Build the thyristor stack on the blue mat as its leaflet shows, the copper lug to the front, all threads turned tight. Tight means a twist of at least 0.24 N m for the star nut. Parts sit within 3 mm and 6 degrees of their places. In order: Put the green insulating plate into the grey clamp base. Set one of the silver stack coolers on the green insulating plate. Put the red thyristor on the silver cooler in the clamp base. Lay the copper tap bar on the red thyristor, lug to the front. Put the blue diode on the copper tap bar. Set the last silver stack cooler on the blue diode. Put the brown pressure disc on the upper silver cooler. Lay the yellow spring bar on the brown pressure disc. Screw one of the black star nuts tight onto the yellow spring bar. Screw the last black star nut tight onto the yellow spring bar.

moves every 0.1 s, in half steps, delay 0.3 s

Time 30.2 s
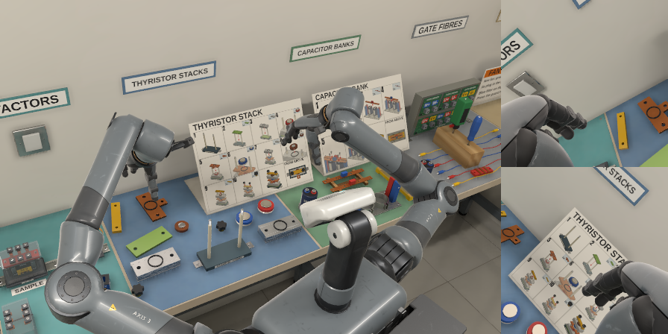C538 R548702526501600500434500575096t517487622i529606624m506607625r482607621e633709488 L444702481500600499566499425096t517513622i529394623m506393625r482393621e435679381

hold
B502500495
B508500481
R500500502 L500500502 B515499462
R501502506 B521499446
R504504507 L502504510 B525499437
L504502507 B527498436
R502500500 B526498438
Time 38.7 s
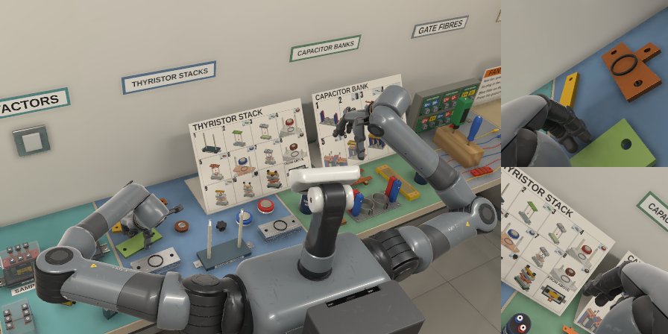C538 R583702537500600500460500592096t517487622i529606624m506607625r482607621e653708474 L434777504501600499569499428058t517489624i527415625m506415624r487460566e416701408

L500500500502498502500t500495500i499505500m500505500
Lt500495500i499505500m500505500
Lt500496500i500505500m500505500
Lt500496500i500505500m500505500
Lt500501500i500501500m500501500
L500502498t500495500i500502500m500502500r500500499
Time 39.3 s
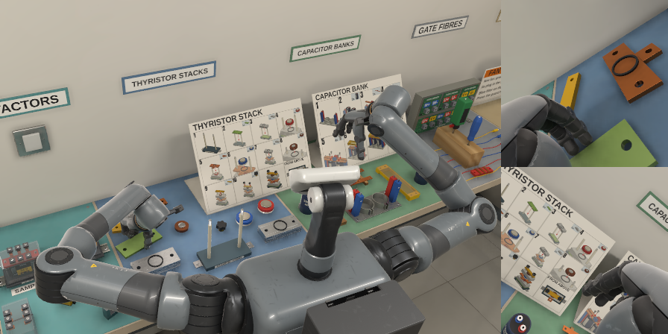C538 R583702537500600500460500592096t517487622i529606623m506607625r482607621e653708474 L434777504500600500570500428051t517487624i527420625m506419625r487460567e416701408

Lt500493499m500502499r500500498
Lt500492499i500503500m500503499r500500497
L500504500m500504499r500500497
L500504500i500504500
Lt501494500i500505500m500505500r500499498
L500504500t501493500r500499498
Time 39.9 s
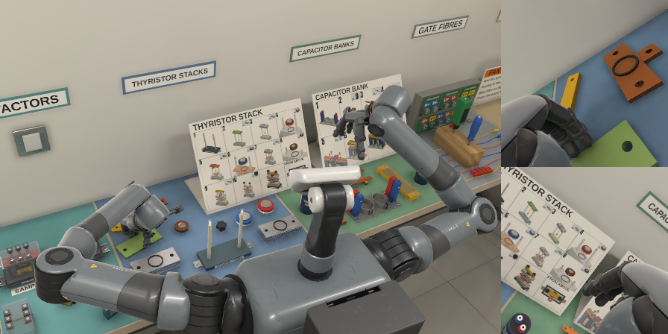C538 R583702537500600500460500592096t517487622i529606624m506607625r482607621e653708474 L434777504500600500570500428044t516483623i526423625m506422624r487460564e416701408

Lt501492499i500505499m500505499
L500504500t501491499r500500498
Lt501491498i500503499m500506498
Lt501489498i500504499r500500498
Lt501488498m500507498r500499498
hold
L500498500t501486497i500506499m500508498r500499499
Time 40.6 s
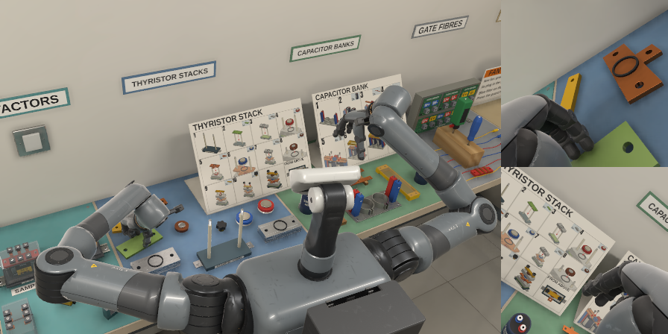C538 R583702537500600500460500592096t517487622i529606623m506607625r482607621e653708474 L434777504500600500570500428038t517480623i526427624m506424624r487458559e416701408

L500482498
L502462498
L522440497500504502500t502485497r500500498
L544424496500506500500
L560418495500508500500
L570422493500510500500
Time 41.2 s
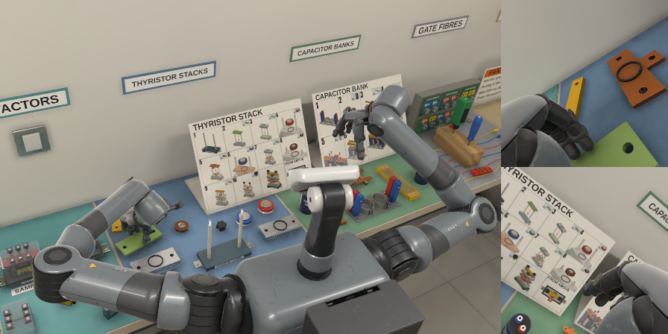C538 R583702537501600500460501592096t517487622i529606624m506607625r482607621e653708474 L436770504500600500569500428038t516480623i526427624m506424624r486457558e416698407

L574424492500512500500
L574424494500512500500
L574424492500512500500
L574424492500512500500
L578430493500510498500
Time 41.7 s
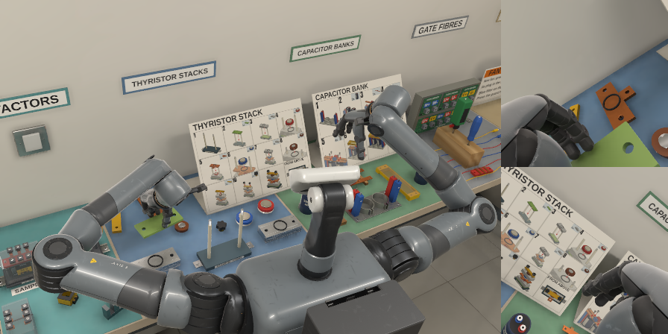C538 R583702537501600500460501592096t517487622i529606623m506607625r482607621e653708474 L454748502499600501562501422038t516480623i526427624m506424624r486457556e418692410

L584440491498510498500
L588460491498512500500
L586480491500510500500
L574492492500508500500
L558498493500506500500
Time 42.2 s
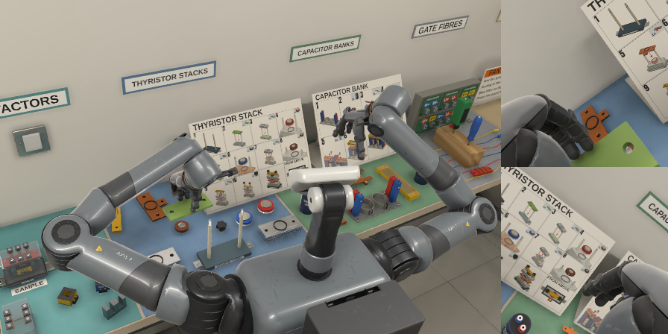C538 R583702537501600500460500592096t517487622i529606624m506607625r482607621e653708474 L476732500499600500554500416038t516480623i526427624m506424624r486457556e421687420

L542500495500506500500
L528500498
L514498499
L504498499
hold
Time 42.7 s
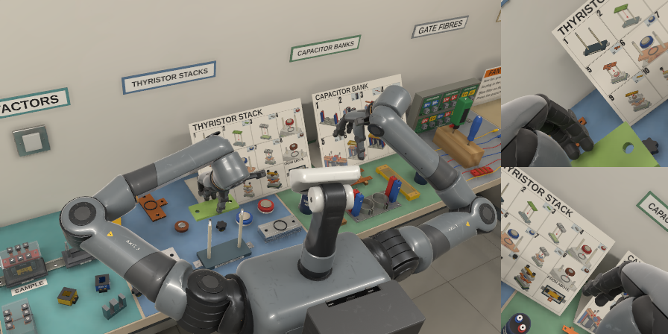C538 R583702537501600500460500592096t517487622i529606624m506607625r482607621e653708474 L491731499499600500549501413038t516480623i526427624m506424624r486457556e426686431

hold
L516504497500500498500
L529508492499500496500
L533510491499500496500
L527512494
L516516497
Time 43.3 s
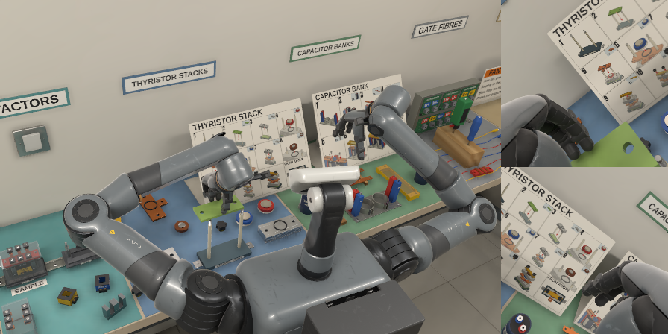C538 R583702537501600500460500592096t517487622i529606624m506607625r482607621e653708474 L494732498501600500549500413038t516480623i526427624m506424624r486457556e427687433

L504518499
L500524498
L500526498
L500528500
L500534500
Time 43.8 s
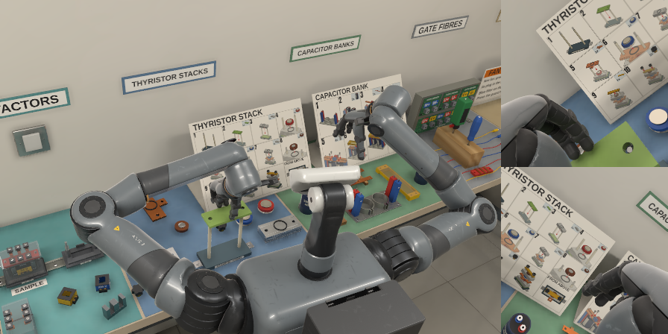C538 R583702537500600500460500592096t517487622i529606624m506607625r482607621e653708474 L498737497502600500549499413038t516480623i526427624m506424624r486457556e429689436

L500550500
L500564500
L500576500
L500580500
L500580500
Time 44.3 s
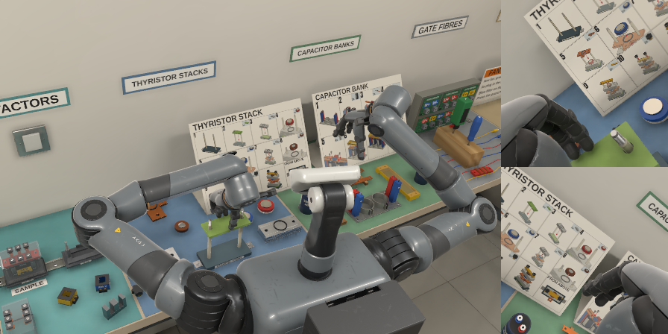C538 R583702537500600500460500592096t517487622i529606624m506607625r482607621e653708474 L498749497502600500549499413038t516480623i526427624m506424624r486457556e428694437

L500576500
L500560498
L502540498
L502526498
L500518500
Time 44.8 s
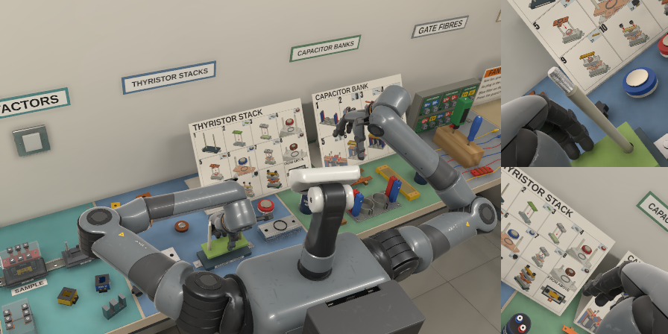C538 R583702537500600500460500592096t517487622i529606623m506607625r482607621e653708474 L498769497502600500549499413038t516480623i526427624m506424624r486457556e429703439

Lt501492499i500501500m500504499r500501502
Lt500504500i501492500m500495500r500501505
Lt500513500i501486500m500489500r500500507
Lt500515500i501486500m500488500r500500507
Lt500514500i501492500r500501505
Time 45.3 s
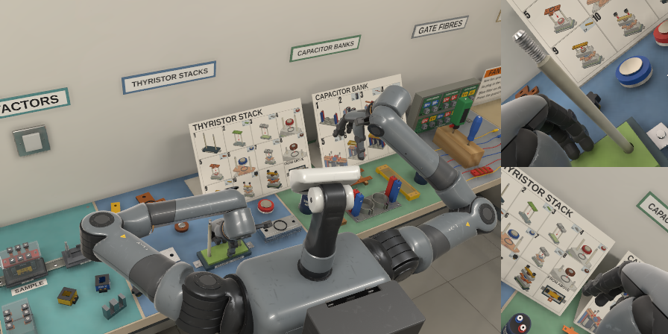C538 R583702537500600500460500592096t517487622i529606623m506607625r482607621e653708474 L498773497501600500549499413039t517480623i526426624m506424624r487458559e430705439

Lt500505500i500498500m500498500r500502503
Lt500501500
L500496500t500499500r500500501
L500478500t500499500
L500456500t500501500i500498500m500498500
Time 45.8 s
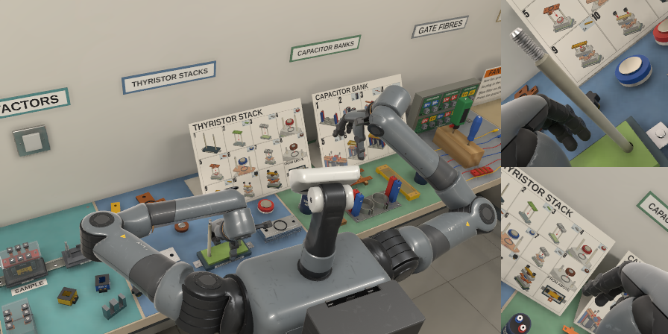C538 R583702537500600500460500592096t517487622i529606624m506607625r482607621e653708474 L498773497502600500549499413067t517495623i527412624m506412624r487460566e430705439

L500430498
L500410498
L500398500
L500392500500502500500
L500392500
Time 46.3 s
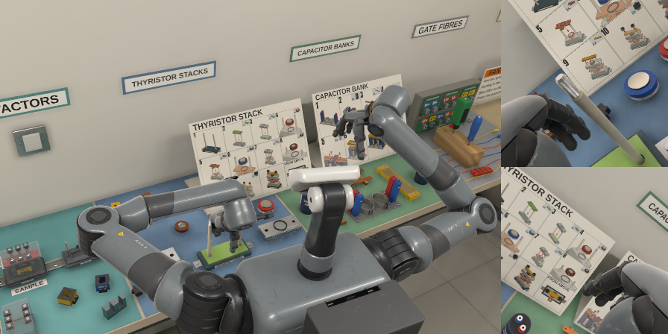C538 R583702537500600500460500592096t517487622i529606624m506607625r482607621e653708474 L498759497502600500549499413068t517496623i527411624m506411624r487460567e429698438

L505396503
L526412517
L554436533
L576478545
L585518549
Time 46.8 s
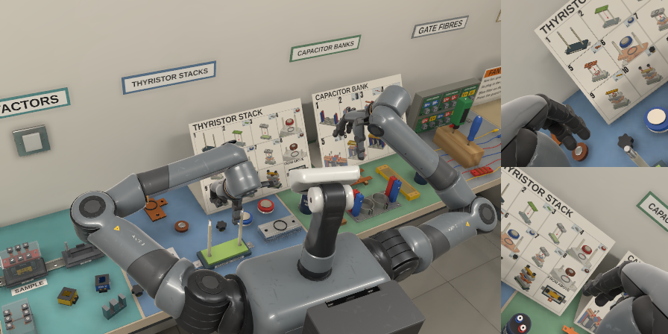C538 R583702537501600500460500592096t517487622i529606624m506607625r482607621e653708474 L500732498502600500548499412069t516496623i527411624m506411624r487460567e431686438

L578552546500502502500
L568572540
L562580537
L562582537
L562584537
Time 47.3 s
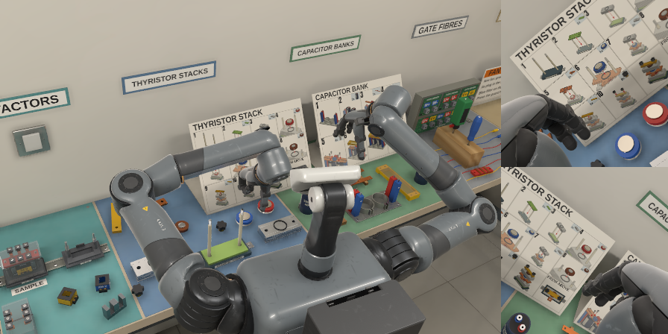C538 R583702537501600500460500592096t517487622i529606623m506607625r482607621e653708474 L520737510500600499547499412069t517496623i527411624m506411624r487460567e449687456

L561582536
L556578533
L549568528
L536552523
L524536515502502500500
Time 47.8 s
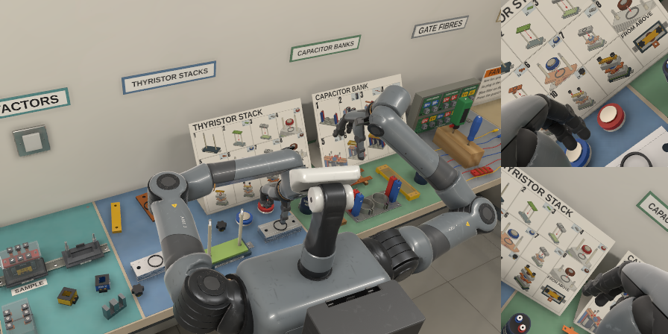C538 R583702537501600500460500592096t517487622i529606623m506607625r482607621e653708474 L537759520500600499547499412069t517496623i527411624m506411624r487460567e466697465

L512518508
hold
hold
hold
L494512501
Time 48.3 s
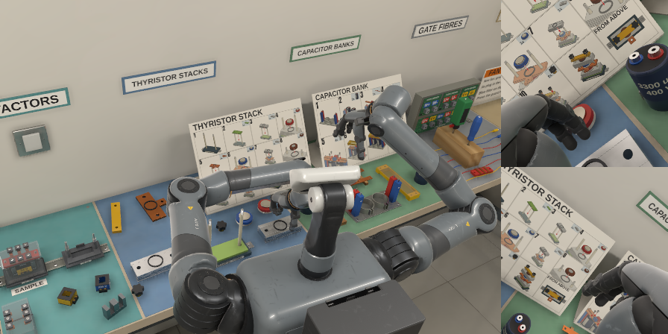C538 R583702537500600500460500592096t517487622i529606624m506607625r482607621e653708474 L543767524500600500547500412069t517496623i527411624m506411624r487460567e473701467

L490526502
L490532502
L494532501t500496500i500504500m500503500
L500532498t500494500i499506500m500505500
L500526498t500494500i499507500
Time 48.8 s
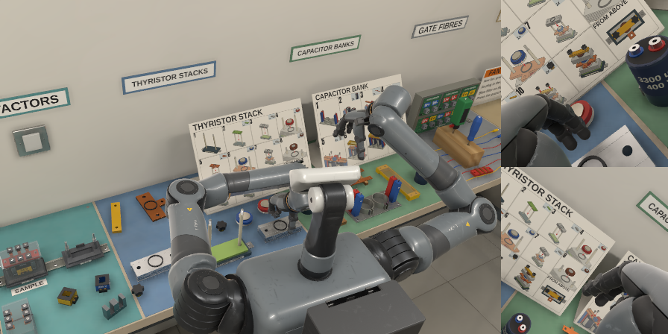C538 R583702537500600500460500592096t517487622i529606623m506607625r482607621e653708474 L541771524500600500547500412069t517496623i527411624m506411624r487460567e472703467

L500516500t500495500i499506500m500505500e502514500
Lt500495500i499506500m500505500e502512500
Lt500496500i500500501m500505500
Lt500501500m500501500
Lt501490500i500506500m500504500r500500499
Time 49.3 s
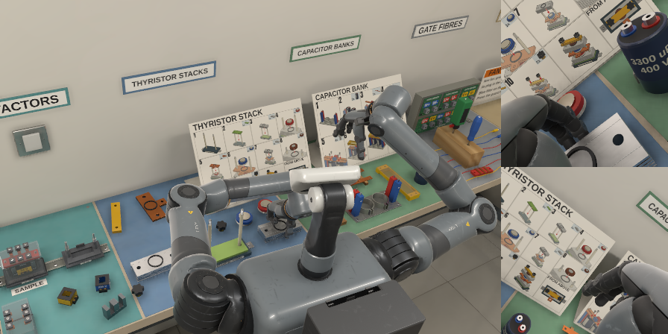C538 R583702537500600500460500592096t517487622i529606624m506607625r482607621e653708474 L541777524500600500547500412054t517489623i527419624m506418624r487460567e473707467

Lt502478497i499512498m500510498r500500497
Lt502469494i499516498m500515497
Li499516498r500500497
Lt502469493i499517497m500516496r500500497
Lr500500497
L500496498r500500497
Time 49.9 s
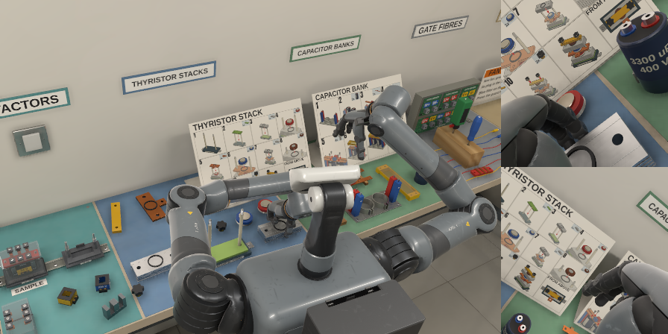C538 R583702537500600500460500592096t517487622i529606623m506607625r482607621e653708474 L541777524500600500547500412050t516486624i527420625m506419624r487459564e473707467

L500480498
L498458500t504469493r500499497
L491430496
L484408491
L477398487r500499498
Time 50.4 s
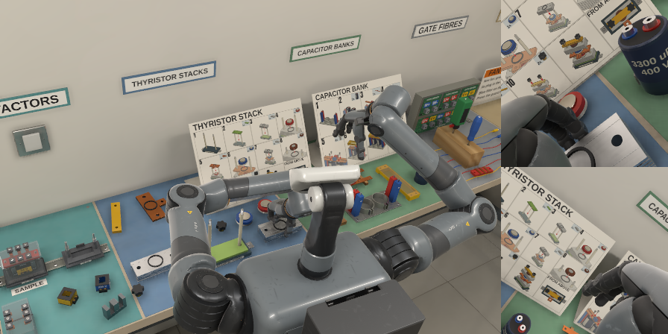C538 R583702537500600500460501592096t517487622i529606624m506607625r482607621e653708474 L541773524500600500547500412050t516486624i527420625m506420624r487459559e472705467

L472398484500498500500
L467396483
L465398483e467460483
L458404479
L449412472498498500500
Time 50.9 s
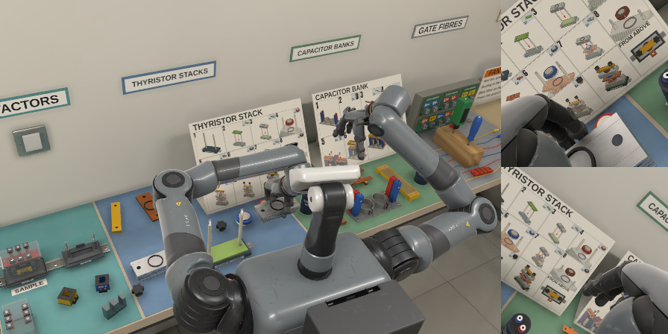C538 R583702537500600500460501592096t517487622i529606624m506607625r482607621e653708474 L535748521501600501547500412050t516486624i527420625m506420624r486458556e464691464

L433432464
L419456459
L410482454
L408502453
L412512456
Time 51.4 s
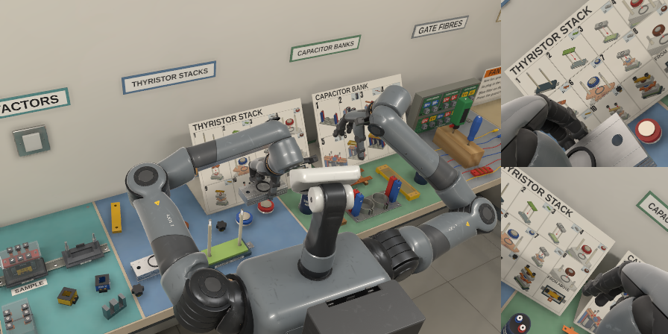C538 R583702537500600500460500592096t517487622i529606624m506607625r482607621e653708474 L519728513501600500548500412050t516486624i527420625m506420624r486458556e449684455

L421512460500498500500
L435510465
L449506472
L465504481498500502500
L477502487
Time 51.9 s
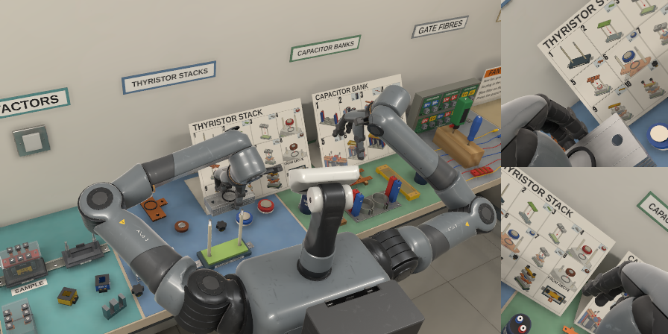C538 R583702537500600500460501592096t517487622i529606623m506607625r482607621e653709474 L497730501501600501549500413050t516486624i527420625m506420624r486458556e430685436

hold
L498498498
hold
hold
L516500497498498500500
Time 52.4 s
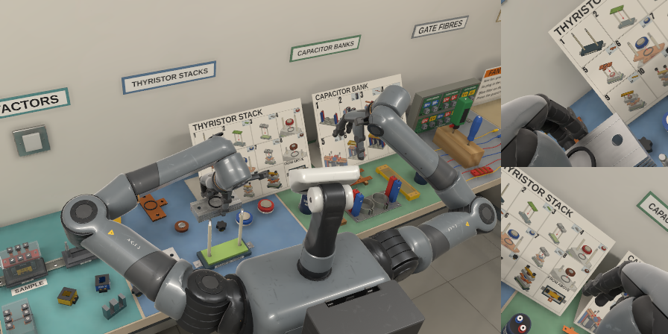C538 R583702537500600500460501592096t517487622i529606623m506607625r482607621e653708474 L491731498500600500549500413050t516486624i527420625m506420624r486458556e426686430

L532504495497498503500
L536506494
L530508497498498502500
L518512496
L506516499
L500520498
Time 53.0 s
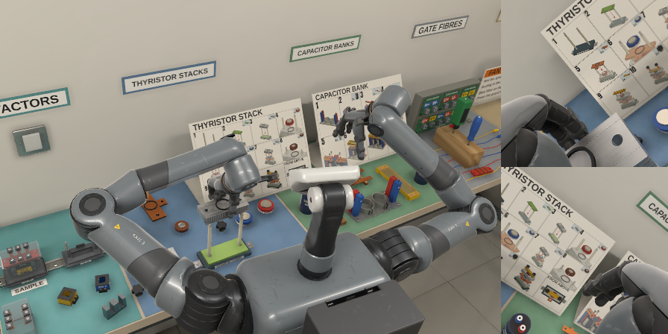C538 R583702537500600500460501592096t517487622i529606624m506607625r482607621e653708474 L498733497499600498550499413050t516486624i527420625m506420624r486458556e430686437

L500524498
L502526500
L502530500
L500542498
L498556500
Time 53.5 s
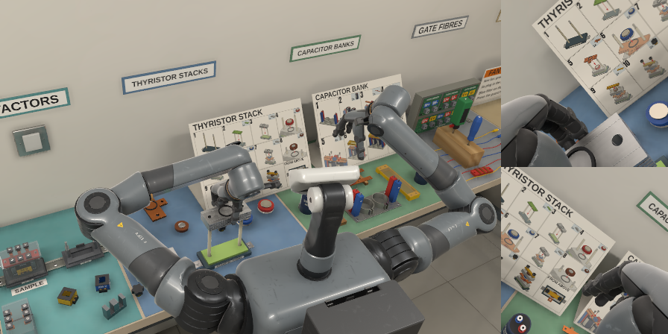C538 R583702537501600500460501592096t517487622i529606623m506607625r482607621e653708474 L498740497498600498550499414050t516486624i527420625m506420624r486458556e431688438

L500568500
L500578500
L500580500
L500572500
L500554498
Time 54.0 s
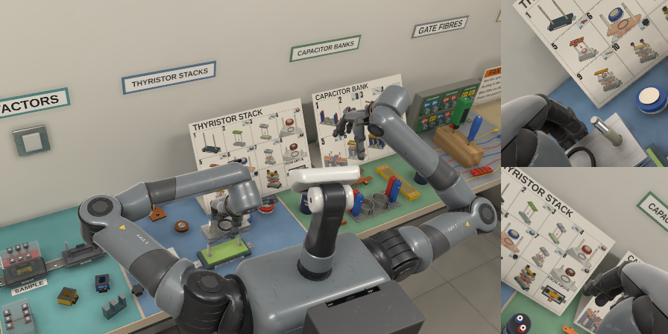C538 R583702537500600500460500592096t517487622i529606623m506607625r482607621e653708474 L498757497499600498550499414050t516487624i527420624m506420624r486458556e431696440

L500534498
L500522500
L500518500t503476496i499512499m500511498
Lt501492499i500504500m500504499
Lt500501500i500499500m500499500
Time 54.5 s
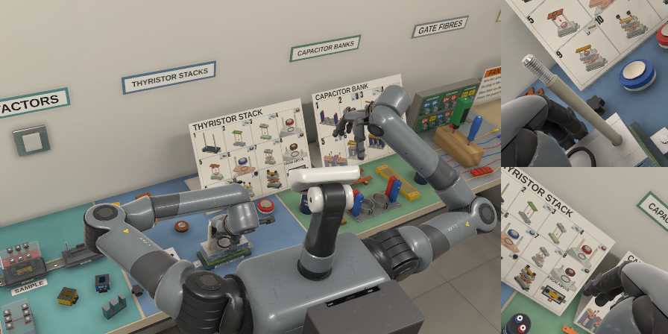C538 R583702537501600500460500592096t517487622i529606624m506607625r482607621e653708474 L498771497499600498550499414050t516487624i527421624m506420624r486458556e431702441

Lt500501500i500499500m500499500
Lt500501500i500498500m500498500
Lt500501500i500498500m500498500
Lt500506500i501495500m500495500r500501502
Lt501507500i501494500m500493500r500501505
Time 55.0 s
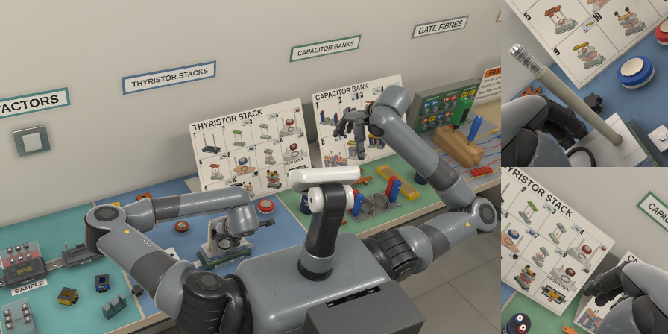C538 R583702537500600500460500592096t517487622i529606624m506607625r482607621e653708474 L498772497499600498550499414055t516489624i527418625m506418624r486458556e431703442

Lt501504500i500496500m500496500r500501505
L500496500m500499500r500501506
L500478500t500499500r500501505
L500456500500502500500t500501500i500499500m500499500r500501504e494488493
L502428498500510500500t500501500e491470486
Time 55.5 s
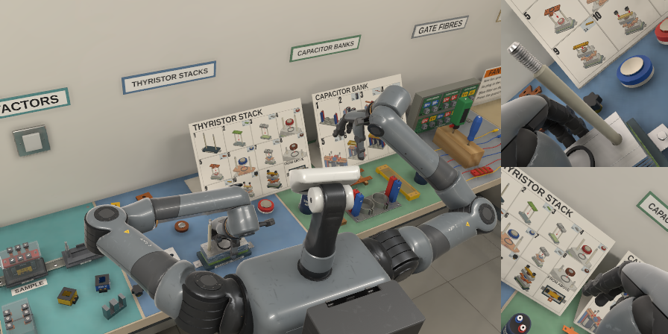C538 R583702537500600500460500592096t517487622i529606623m506607625r482607621e653708474 L498772497499600498550499414067t517495624i527413625m506412624r487459562e431703442

L502408498500516502500i500499500r500500501e487454480
L500394500500522502500
L500392502498526502500
L504392507498530502500
L512400518500532500500
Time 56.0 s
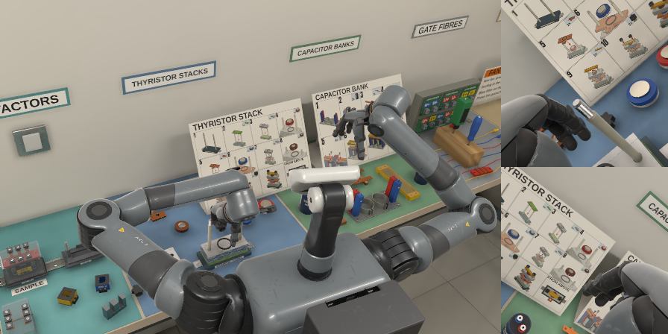C538 R583702537500600500460500592096t517487622i529606624m506607625r482607621e653708474 L499751497497600499541500409068t517496624i527412625m506411624r487460566e429694437

L528428543500534500500
L544464568500534502500
L552500585500532502500
L555528588500530502500
L551550583500528502500
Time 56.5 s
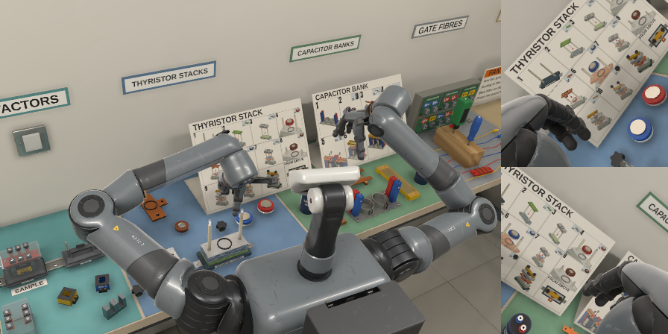C538 R583702537501600500460500592096t517487622i529606624m506607625r482607621e653708474 L504730506496600499511500401068t517496624i527412625m506411624r487460566e431686438

L548562577502528500500
L545574572502528500500
L542580569502528502500
L541584565502528502500
L541584565502528500500
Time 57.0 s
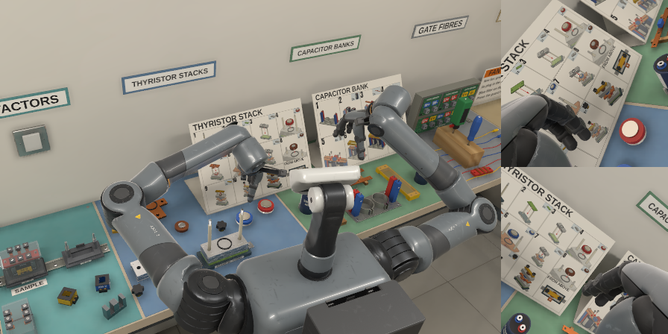C538 R583702537501600500460500592096t517487622i529606624m506607625r482607621e653708474 L518742528494600500484499401068t517496624i527412625m506411624r487460566e443695453

L538578559502526500500
L532572550502522502500
L522556536502516502500
L515538523502512500500
L508520510
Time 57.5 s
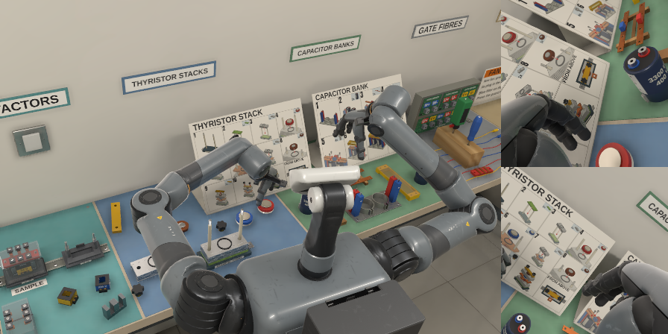C538 R583702537501600500460500592096t517487622i529606623m506607625r482607621e653708474 L528762545493600502460499408068t517496624i527412625m506411624r487460566e456707461

hold
L498502500500500500500
hold
hold
L500514500
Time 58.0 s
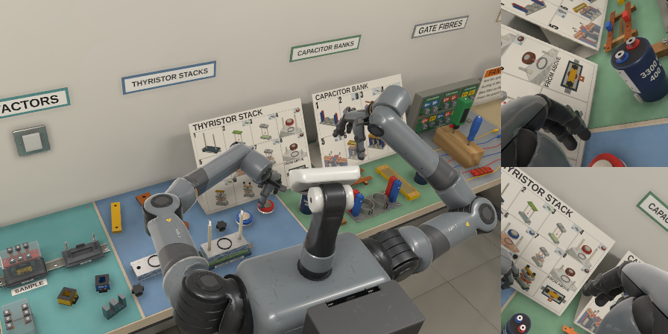C538 R583702537500600500460500592096t517487622i529606623m506607625r482607621e653708474 L530767548493600503455500411068t517496624i527412625m506411624r487460566e460711463

L500526502
L500532502
L500532502t500498500i500503500m500503500
L500530500t500495500i500505500m500505500
L500526500m500505500
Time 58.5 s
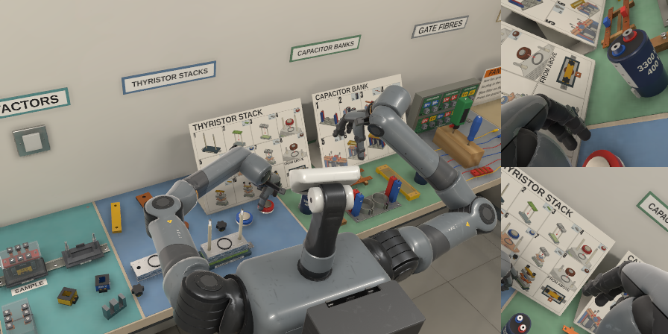C538 R583702537500600500460500592096t517487622i529606623m506607625r482607621e653708474 L530772549493600503455500411068t517496624i527412625m506411624r487460566e461713463

L500514498t500496500i500505500m500505500
Lt500496500i500505500m500505500
L500500500t500496500i500505500m500505500
Lt500496500i500505500m500505500
Lt500496500i500505500m500505500
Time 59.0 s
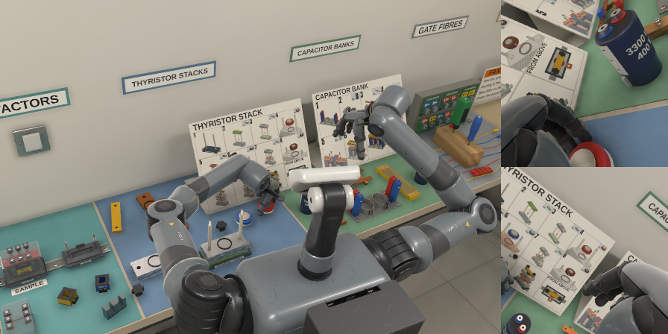C538 R583702537500600500460500592096t517487622i529606623m506607625r482607621e653708474 L530777549494600503455500411057t517491624i527418625m506417624r487460566e461715463

Lt500501500i500501500m500505500
Lt501493500i500503500m500502500
Lt501485498i500506499m500504498r500500497
Lt501478497i499509499m500507498
Lt501480497m500508498r500500497
L500496500t502479497i499512498m500511498r500500497
L500480500r500500497
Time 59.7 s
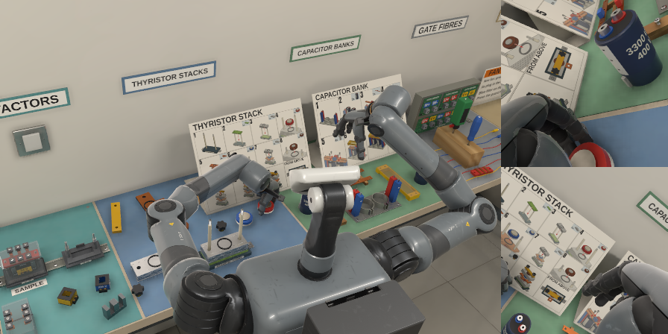C538 R583702537500600500460500592096t517487622i529606623m506607625r482607621e653708474 L530777549493600503455500411047t517486624i526423625m506423624r487460565e461715463

L500458500500498500500r500500497
L497430497500492500500
L495410489500486500500r500499497
L484410467500480500500e464454487
L469420445500474500500
